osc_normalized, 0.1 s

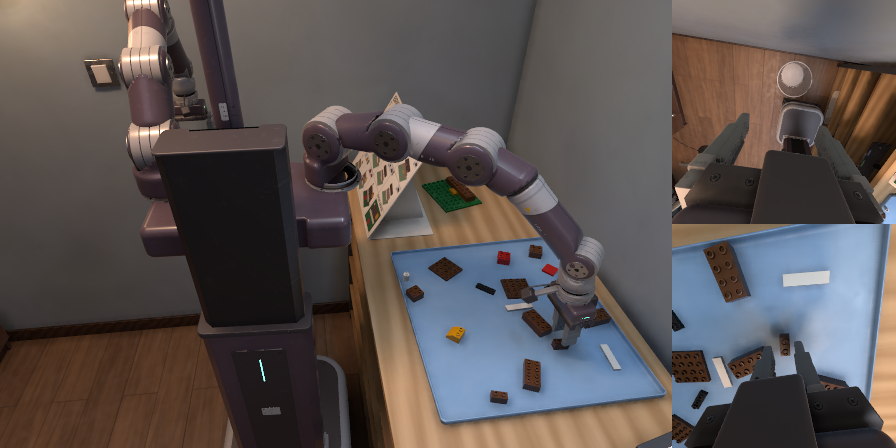R -230 -668 52, 1 -12 -99, -99 -11 0, 30. L 476 226 197, 0 0 -100, 0 -100 0, 94. Base. Camera -872 -178 886, 79 -1 -62, -4 -100 -4

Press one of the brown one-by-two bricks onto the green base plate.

[0.000, 0.000, 0.000, 0.000, 0.000, 0.000, 0.37, 0.000, 0.000, 0.000, 0.000, 0.000, 0.000, -1.00, 0.000, 0.000, 0.000]
